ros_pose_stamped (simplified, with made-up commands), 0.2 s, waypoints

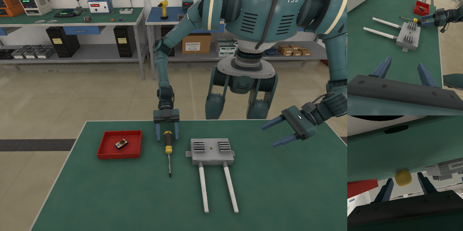R 481 -306 26, 85 29 -43, -32 95 2, 65. L 440 70 103, 26 -74 -62, -94 -33 0, 70. Base. Camera 921 -157 591, -70 -19 -69, -25 97 -1
right_pose: {position: {x: 0.4809, y: -0.3058, z: 0.0255}, orientation: {x: -0.132, y: 0.835, z: 0.093, w: 0.527}}
right_gripper: {position: 0.0648}
left_pose: {position: {x: 0.4400, y: 0.0704, z: 0.1029}, orientation: {x: 0.736, y: -0.519, z: 0.354, w: 0.253}}
left_gripper: {position: 0.0704}
base: {forward: 0.0000, left: 0.0000, turn_left: 0.000}

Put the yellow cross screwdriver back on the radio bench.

right_pose: {position: {x: 0.4628, y: -0.3127, z: 0.0577}, orientation: {x: -0.132, y: 0.835, z: 0.093, w: 0.525}}
right_gripper: {position: 0.1001}
left_pose: {position: {x: 0.4396, y: 0.0705, z: 0.1033}, orientation: {x: 0.736, y: -0.519, z: 0.354, w: 0.253}}
